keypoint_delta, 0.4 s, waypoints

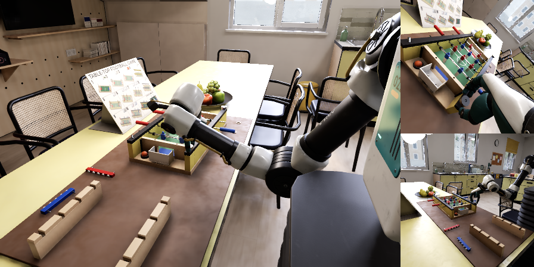R -36 418 754, 0 100 0, 11 0 99, 32, tips 14 23 125, 24 70 126, 6 70 125, -10 41 62, -21 39 57. Base. Camera 1286, 0 45 90, 100 0 0

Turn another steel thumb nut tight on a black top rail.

R501500501526500507475500490t500500500i500500500m500500500r500500503l500500502 B500500500
